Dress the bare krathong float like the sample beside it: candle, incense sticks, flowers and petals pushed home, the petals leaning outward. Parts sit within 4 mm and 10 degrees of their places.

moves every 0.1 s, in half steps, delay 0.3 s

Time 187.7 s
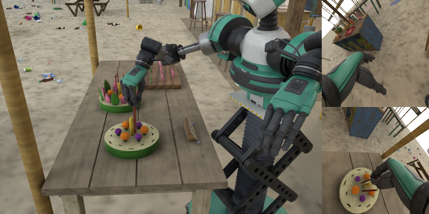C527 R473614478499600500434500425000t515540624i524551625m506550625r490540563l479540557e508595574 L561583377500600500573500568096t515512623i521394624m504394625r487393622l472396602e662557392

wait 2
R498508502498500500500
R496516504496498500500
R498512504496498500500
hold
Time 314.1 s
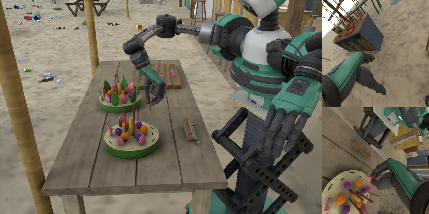C527 R488618487481595475598518494002t515538624i524555625m506555625r490542559l478540554e504561575 L562583376500600500573500568096t515512623i521394624m504394625r487393622l472396602e663557392

R502546498500498500500
R500524502
hold
R500500500
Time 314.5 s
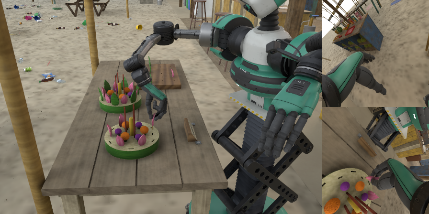C527 R490632484484595473598518505002t515538624i524555625m506555625r490542559l478540554e501567568 L562584376500600500573500568096t515512623i521394624m504394625r487393622l472396602e663557392

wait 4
R500504506500498500500e500494502
R498512510
R498512506500498502500
R500508500
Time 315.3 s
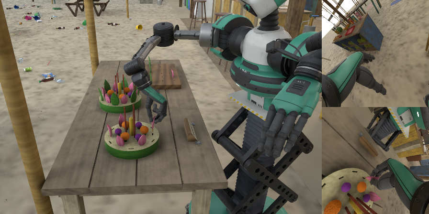C527 R490634484484595473598518505002t515538624i524555625m506555625r490542559l478540554e501569568 L562583376500600500573500568096t515512623i521394624m504394625r487393622l472396602e663557392

R502506496
R502506494
R502506494
R502506496
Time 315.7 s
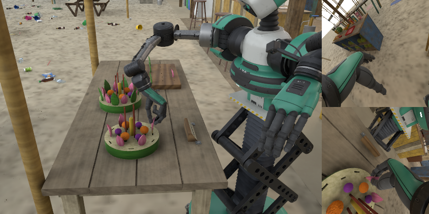C527 R490637485484595473598519506002t515538624i524555625m506555625r490542559l478540554e501569568 L562583376500600500573500568096t515512623i521394624m504394625r487393622l472396602e663557392

R502510500
R500512502
R498514502
R498514502
